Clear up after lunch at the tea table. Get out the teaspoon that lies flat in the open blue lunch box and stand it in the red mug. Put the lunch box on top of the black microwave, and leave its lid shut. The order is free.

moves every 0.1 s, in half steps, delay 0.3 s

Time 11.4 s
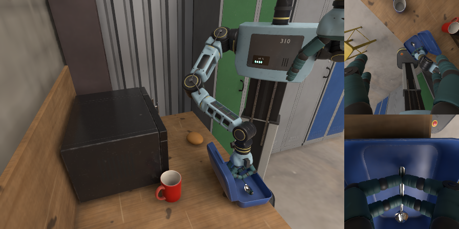C530 R570662406502599490598500517000t519493609i519508609m481507608r481493608e527584471 L586537360500600500412500547112t519566631i519434631m481434631r481566631e646499405

R503372499502492504500
R490372494504484509500
R471380487509472517500
R454388479512460523500
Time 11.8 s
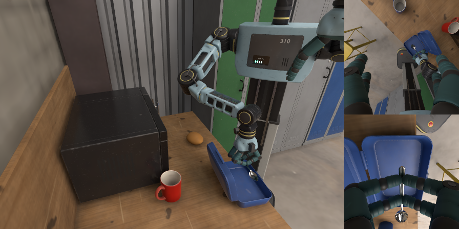C530 R572642406502599490598500518000t519493609i519508609m481507608r481493608e522579470 L586537360500600500412500547112t519566631i519434631m481434631r481566631e646499405

R438404474516452528500
R429418471517448529500
R425428469516446531500
R425430469516444531500
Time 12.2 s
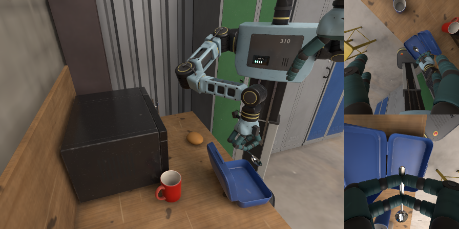C530 R566622404493600494593509535000t519493609i519508609m481507608r481493608e519569465 L586537360500600500412500547112t519566631i519434631m481434631r481566631e646499405

R426432472515444533500
R426434472515446533500
R426436472515446533500
R424442471515446533500
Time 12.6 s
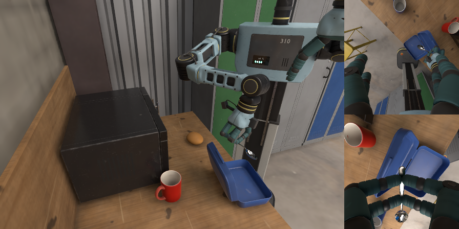C530 R553609398476597498574519565000t519493609i519508609m481507608r481493608e519558460 L586537360500600500412500547112t519566631i519434631m481434631r481566631e646499405

R424454471516444531500
R425468473516444531500
R425486473515444533500
R425502473514444532500
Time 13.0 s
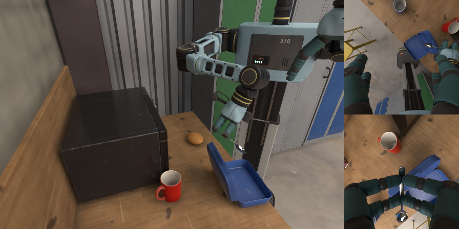C530 R539599393459591497544523587000t519493609i519508609m481507608r481493608e519549458 L586537360500600500412500547112t519566631i519434631m481434631r481566631e647499405

R423516472514444532500
R425528473515444530500
R425532473515444530500
R425534473514444532500
